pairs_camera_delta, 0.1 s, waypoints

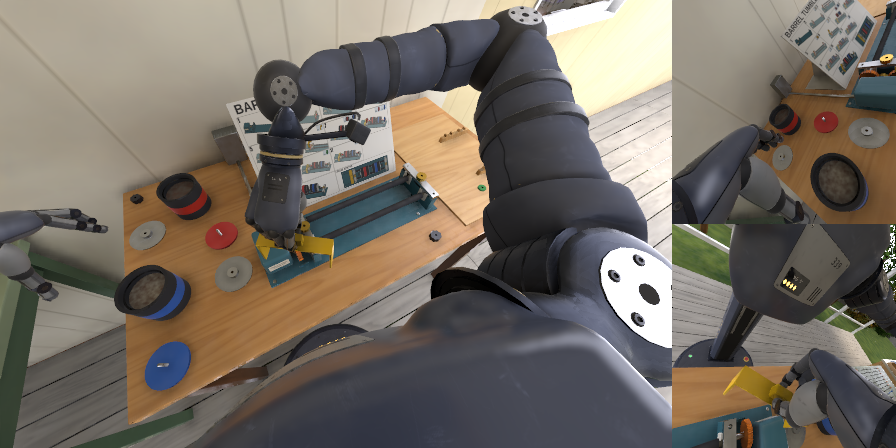R -74 26 398, -2 52 85, -17 84 -52, 4, tips 15 33 124, 16 59 125, 7 45 63, -10 42 56, -22 41 51. L -434 57 372, 0 52 85, -8 85 -52, 96, tips 15 12 123, 21 -106 124, 4 -106 125, -13 -107 122, -28 -104 102. Base. Camera 1387, 0 -52 -85

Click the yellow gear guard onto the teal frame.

R: position x=-16 y=-28 z=+13 rotation rx=+0.5 ry=+10.9 rz=+19.4 grip=-3 thumb thumb_x=+2 thumb_y=+17 thumb_z=-6 index index_x=+3 index_y=-16 index_z=-6 middle middle_x=+0 middle_y=+0 middle_z=+0 ring ring_x=+0 ring_y=+0 ring_z=+0 little little_x=+1 little_y=-1 little_z=+1 | L: position x=+1 y=+0 z=+0 rotation rx=+0.2 ry=-0.1 rz=-0.5 | base forward=+0 left=+0 turn_left=+0.0
